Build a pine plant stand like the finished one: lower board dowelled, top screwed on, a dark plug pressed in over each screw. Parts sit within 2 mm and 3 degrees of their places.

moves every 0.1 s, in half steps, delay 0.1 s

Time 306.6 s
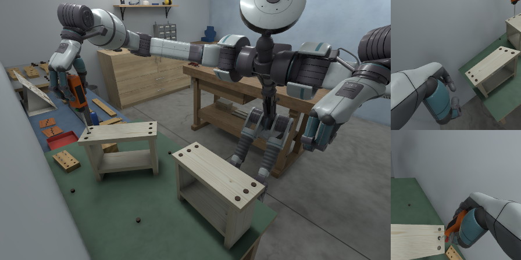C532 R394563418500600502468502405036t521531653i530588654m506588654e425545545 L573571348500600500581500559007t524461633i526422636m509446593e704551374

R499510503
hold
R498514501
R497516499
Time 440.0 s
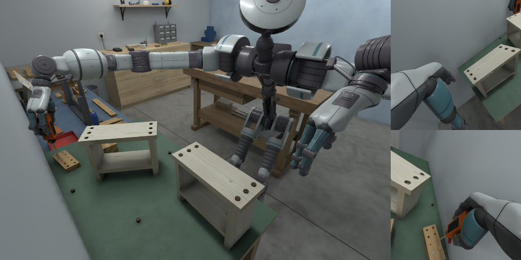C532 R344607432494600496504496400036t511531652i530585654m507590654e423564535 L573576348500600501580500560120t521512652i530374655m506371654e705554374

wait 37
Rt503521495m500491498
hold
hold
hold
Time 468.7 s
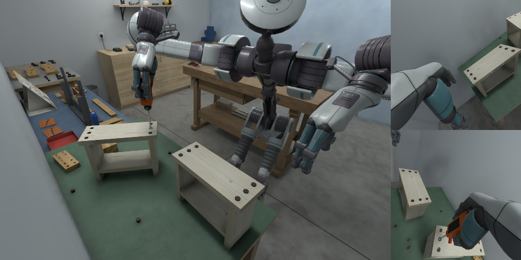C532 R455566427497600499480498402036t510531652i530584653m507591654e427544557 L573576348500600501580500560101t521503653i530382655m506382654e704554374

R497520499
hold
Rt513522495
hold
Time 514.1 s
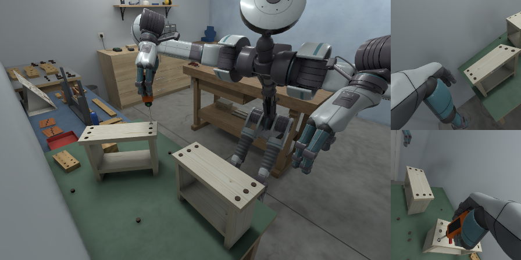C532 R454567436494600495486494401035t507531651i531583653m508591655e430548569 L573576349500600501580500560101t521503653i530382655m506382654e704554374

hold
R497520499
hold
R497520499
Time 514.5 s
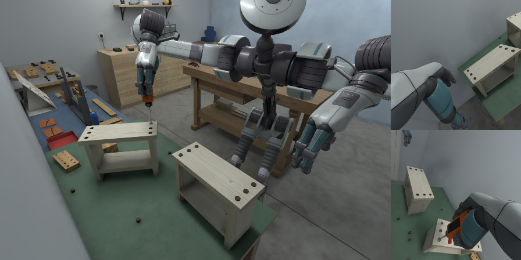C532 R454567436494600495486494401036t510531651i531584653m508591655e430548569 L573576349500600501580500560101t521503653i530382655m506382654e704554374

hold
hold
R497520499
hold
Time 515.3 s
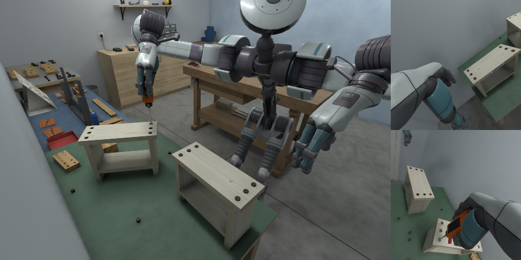C532 R454568436493600495486494401036t510531651i531584653m508591655e430548569 L573576349500600501580500560101t521503653i530382655m506382654e704554374

hold
hold
hold
R495522498
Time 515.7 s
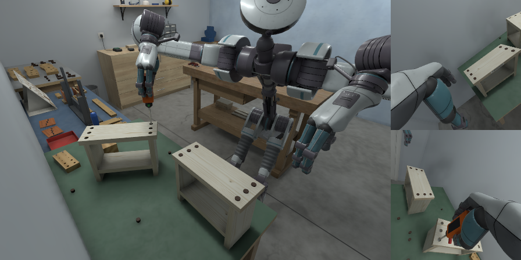C532 R454568436493600495486494401036t510531651i531584653m508591655e430548569 L573576349500600501580500560101t521503653i530382655m506382654e704554374

hold
R496522500
R497522499
R497522499
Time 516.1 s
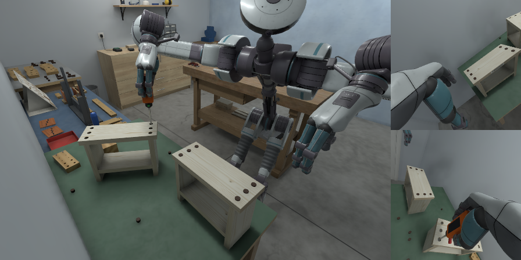C532 R454568436493600495486494401036t510531651i531584653m508591655e430548569 L573576349500600501580500560101t521503653i530382655m506382654e704554374

hold
hold
R495524498
hold
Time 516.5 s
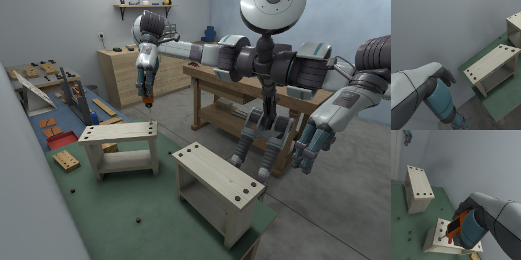C532 R454568436493600495486494401036t510531651i531584653m508591655e430548569 L573576349500600501580500560101t521503653i530382655m506382654e704554374

hold
R497524499
hold
R497524499
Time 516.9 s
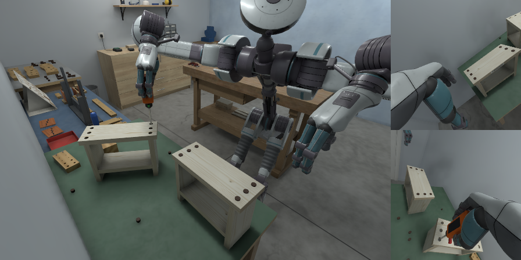C532 R454568436493600495486494401036t510531651i531584653m508591655e430548569 L573576349500600501580500560101t521503653i530382655m506382654e704554374

R495526498
R495526498
R495528498
hold
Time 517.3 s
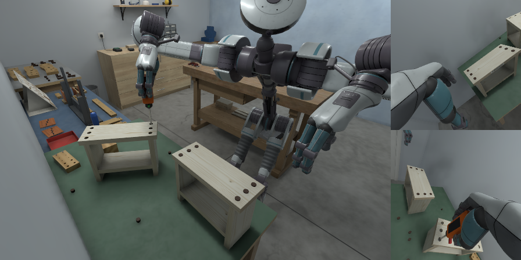C532 R454569436493600495486494401035t509532651i531584653m508591655e430548569 L573576349500600501580500560101t521503653i530382655m506382654e704554374

R497530499
hold
R495530498
hold
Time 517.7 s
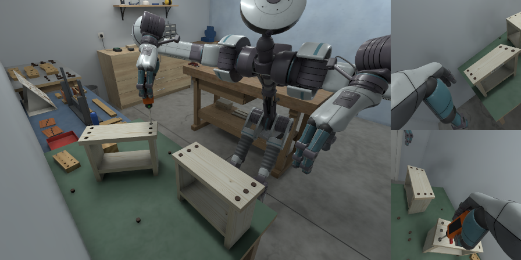C532 R455569436493600494487494401035t506532650i531583653m508592655e430548569 L573576349500600501580500560101t521503653i530382655m506382654e704554374

hold
hold
R496530500502506496500
hold
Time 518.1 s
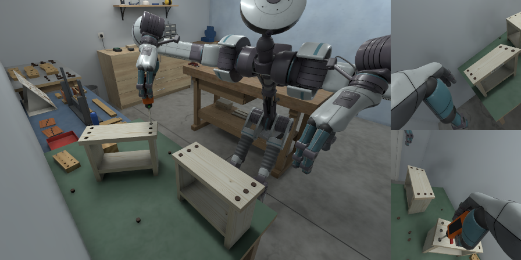C532 R454569436493600494487493401034t504532650i531582653m508593655e430549570 L573576349500600501580500560101t521503653i530382655m506382654e704554374

hold
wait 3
R495526498
R495522498
R495514498
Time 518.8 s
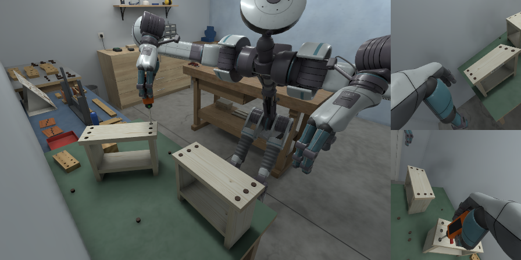C532 R454569436493600494487494401035t504532650i531582653m508593655e430549569 L573576349500600501580500560101t521503653i530382655m506382654e704554374

R496504500
R496494500
R497484499
R500472500t506522495i499488497m499491498
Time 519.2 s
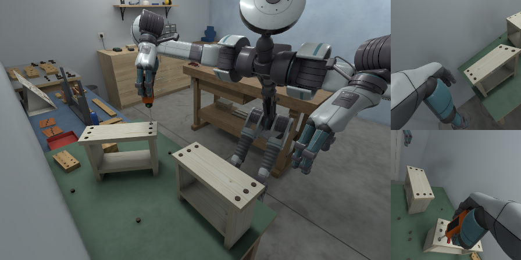C532 R454567436495600496485495401036t517531653i531586654m507589655e430548569 L573576348500600501580500560101t521503653i530382655m506382654e704554374

R500454500t500522494m499493498
R494444501
R485442502500502500500t499522494m500492497e499480494
R458454503500504500500e502484499
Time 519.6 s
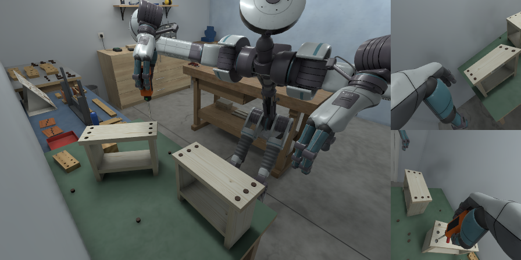C532 R452556436495600495484495401036t513532652i530586654m506591655e429545566 L573576348500600501580500560101t521503653i530382655m506382654e704554374

R432470506500504500500t500521494m501491497e503496510
R405494508500506500500e504508516
R390508509500506500500t500520495e506512522
R384522510501508502500
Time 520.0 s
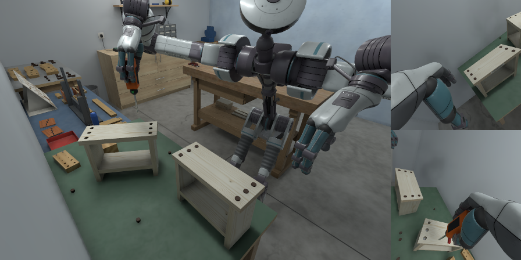C532 R435555437495600496481495402036t510532652i530585654m507592655e430545569 L573576348500600501580500560101t521503653i530382655m506382654e704554374

R384526510501508502500
R388530509499508503500
R388534509499506503500
R388536509499506503500
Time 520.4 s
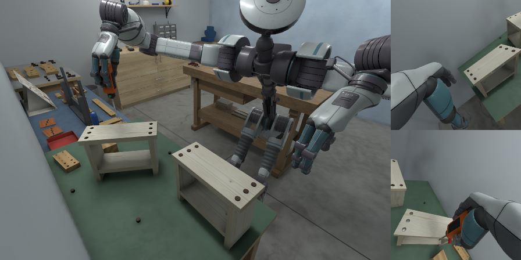C532 R411561440494600496476495403036t509532651i530585654m507592655e430549571 L573576348500600501580500560101t521503653i530382655m506382654e704554374

R388536509500508500500e500508500
R389540510500508500500e498506497
R390540509499508503500e496506493
R392544508499506503500e495510487
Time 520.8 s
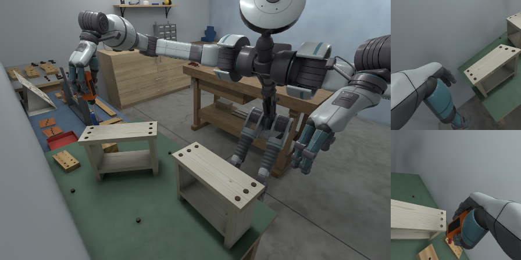C532 R388569442494600497471495405036t509532651i530584654m507592655e430551571 L573576348500600501580500560101t521503653i530382655m506382654e704554374

R392544508499506503500e493508483
R391548507499508503500
R393548506499508503500
R396552506499508503500
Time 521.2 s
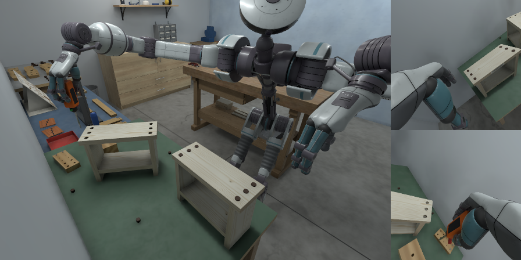C532 R365579444494600497466495406036t509532651i530584654m507592655e428553566 L573576348500600501580500560101t521503653i530382655m506382654e704554374

R398554507499506503500
R403558507499506503500
R409560506499506503500e489510460
R426560503499506503500
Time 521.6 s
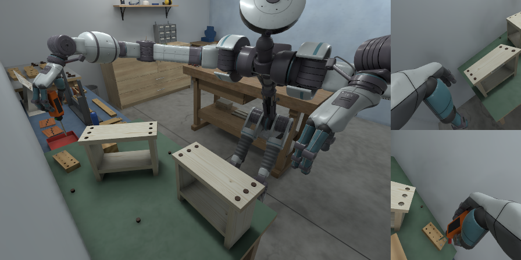C532 R345591446493600497462495408036t509532651i530584654m507592655e426556558 L573576348500600501580500560101t521503653i530382655m506382654e704554374

R445558501501506502500
R470556501
R487548498
R499538498
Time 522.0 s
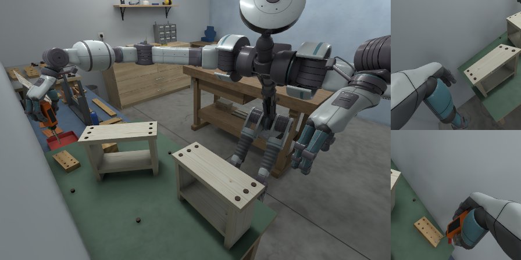C532 R337604446493600498459495409036t508532651i530584654m507592655e425559554 L573576348500600501580500560101t521503653i530382655m506382654e704554374

R502528499
R502514499498500501500
R502504499
hold
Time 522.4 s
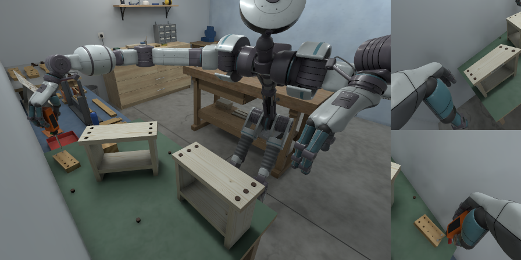C532 R337607446493600497459495409036t508532651i530584654m507592655e425561554 L573576348500600501580500560101t521503653i530382655m506382654e704554374

R500498500
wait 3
R502500499
R502502499
R503506501501500502500
R501510502
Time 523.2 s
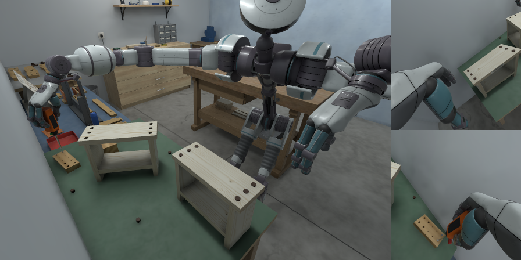C532 R337608446492600497459494409036t508532651i530584654m507592655e425561554 L573576348500600501580500560101t521503653i530382655m506382654e704554374

R500512500
R500512500
R502510499
R502510499
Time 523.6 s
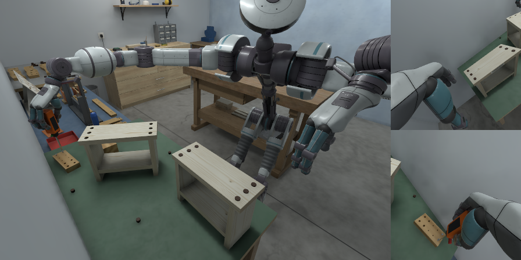C532 R337610446492600498459494409036t508532651i530584654m507592655e425562554 L573576348500600501580500560101t521503653i530382655m506382654e704554374

R500512500e501496502
R498514501
R498512501
hold
